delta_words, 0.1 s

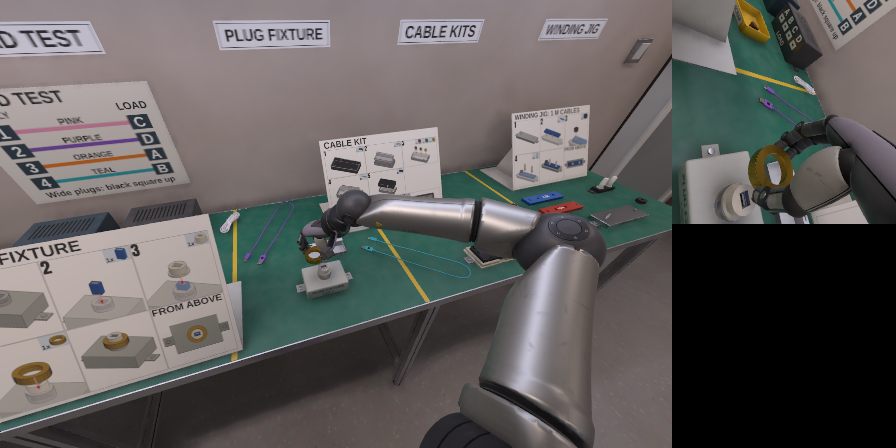R -53 450 423, -1 100 1, -81 -1 59, 39, tips 12 14 105, 20 66 105, 5 66 105, -8 36 47. Base. Camera 1356, 0 64 77, 100 0 0

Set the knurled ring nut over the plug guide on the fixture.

R right 22 down 1 near 8 tipnear 1 tipright 1 close 15t502519496i499489498m500491497r500500500 B500500500
